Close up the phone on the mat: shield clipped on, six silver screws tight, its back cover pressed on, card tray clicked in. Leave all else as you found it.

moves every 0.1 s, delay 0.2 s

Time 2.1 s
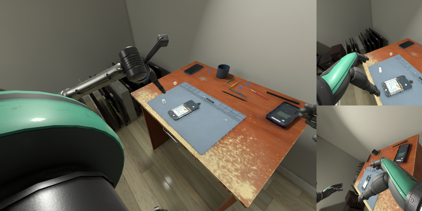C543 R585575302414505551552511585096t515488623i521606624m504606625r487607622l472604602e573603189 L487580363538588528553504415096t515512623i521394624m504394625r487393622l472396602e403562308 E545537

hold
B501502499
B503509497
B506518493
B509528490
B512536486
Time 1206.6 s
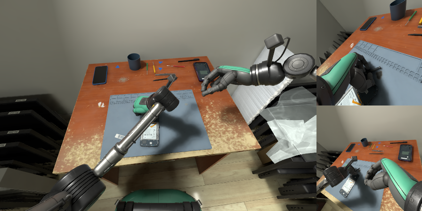C552 R540576325427563473479517596000t515535625i521546619m505548620r491533567l481534562e627531245 L490620334507598516591500458001t518465606i519442608m506457574r490460566l479461560e452593256 E500544

Lt499498500i500505500
Lt499500500i500501500
Lt500500499i501502499r500500499l500500499
Lt500498498i501503498m500500497r500500497l500500497
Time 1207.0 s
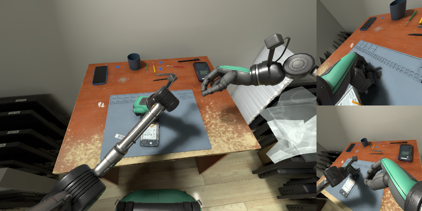C552 R540576324427563473479517596000t515535625i521546619m505548620r491533567l481534562e627531245 L490620334507598516591500458000t518464606i519445608m506457574r490460566l479461560e452593256 E500544

hold
Lt500498499m500500497r500500497l501500497
Lm500500497r500500497l501499498
Lm500500497l500499498
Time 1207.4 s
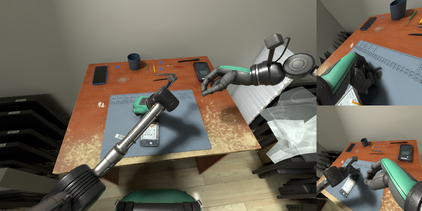C552 R540576324427563473479517596000t515535625i521546619m505548620r491533567l481534562e627531245 L490620334507598516591500458000t518464606i519446607m506457571r490460564l479461557e452594256 E500544

Lr500499498
hold
hold
L500498500
L500496500
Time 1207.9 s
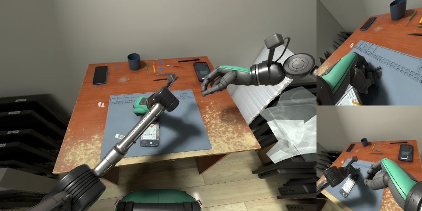C552 R540576324427563473479517596000t515535625i521546619m505548620r491533567l481534562e627531245 L490620334507598516591500458000t518464606i519446607m506457568r490459561l478460555e452593256 E500544

L500493500
L500492500
L500491500
L500491500
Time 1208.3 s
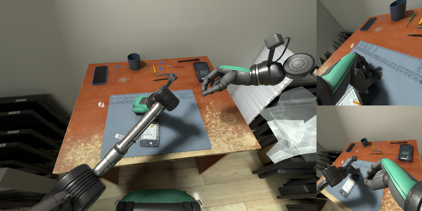C552 R540576324427563473479517596000t515535625i521546619m505548620r491533567l481534562e627531245 L490618334507598516591500458000t518464606i519446607m506457568r490459561l478460555e452593256 E500544

L500492500
L500494500
L500496500
hold
